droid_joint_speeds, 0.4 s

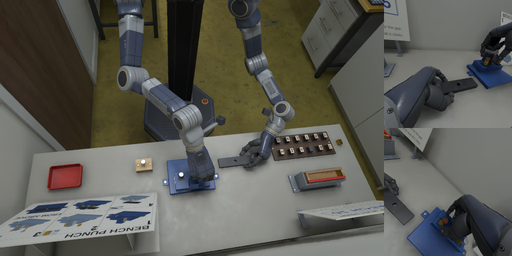R joints -6 62 -39 54 28 -69 19, 650 62 84, -3 7 -100, 93 37 0, 20, tips 15 22 124, 15 70 125, 7 43 74, -10 40 66, -22 40 60. L joints 60 28 -50 78 70 -58 -3, 567 231 11, 14 -72 -68, -99 -10 -9, 15, tips 17 -36 121, 14 -86 123, 6 -45 63, -10 -43 56, -22 -42 50. Torso joints 528. Base. Camera 911 -50 900, -47 8 -88, 3 100 7

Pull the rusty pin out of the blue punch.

[0.00, -0.01, 0.00, -0.01, 0.00, 0.02, 0.00, 0.89, 0.000, 0.011, 0.000, 0.000, -0.015, 0.000, 0.000, 0.000, 0.000, 0.000, 0.000, 0.000, 0.000, 0.000, 0.000, 0.00, 0.00, 0.00, 0.00, 0.00, 0.00, 0.00, 0.80, -0.004, 0.005, 0.002, -0.001, 0.004, 0.000, 0.000, 0.000, 0.000, 0.000, 0.000, 0.000, 0.000, 0.000, 0.000, 0.000, 0.000, 0.000, 0.000]
